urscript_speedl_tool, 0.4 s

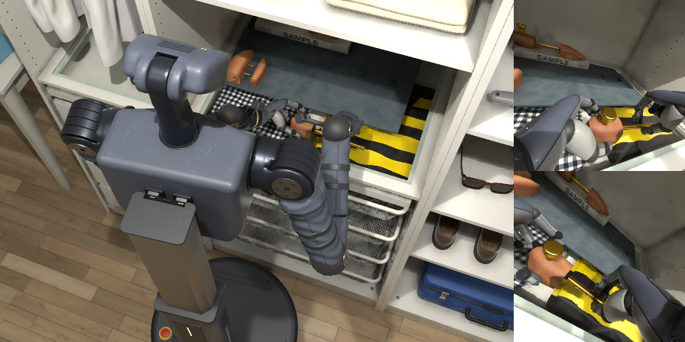R 176 1444 941, 1 100 -1, 39 0 92, 6, tips 15 36 124, 23 58 125, 6 57 125, -10 42 56, -22 42 51. L 70 1445 990, 77 56 -30, -37 1 -93, 46, tips 16 -16 124, 24 -77 125, 7 -78 126, -10 -43 56, -22 -42 51. Base. Camera 2424, -3 86 50, 100 4 0

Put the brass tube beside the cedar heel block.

speedl(in_tool([0.047, 0.001, -0.002, 0.01, -0.01, -0.01]), a=5) # right
rq_move(255) # right
set_thumb([0.000, 0.000, 0.000]) # right
set_index([0.000, 0.000, 0.000]) # right
set_middle([0.000, 0.000, 0.000]) # right
set_ring([0.000, 0.000, 0.000]) # right
set_little([0.000, 0.000, 0.000]) # right
speedl(in_tool([0.000, 0.000, 0.000, 0.00, 0.00, 0.00]), a=5) # left
rq_move(172) # left
set_thumb([0.000, 0.000, 0.000]) # left
set_index([0.000, 0.000, 0.000]) # left
set_middle([0.000, 0.000, 0.000]) # left
set_ring([0.000, 0.000, 0.000]) # left
set_little([0.000, 0.000, 0.000]) # left
set_base([0.000, 0.000, 0.000])
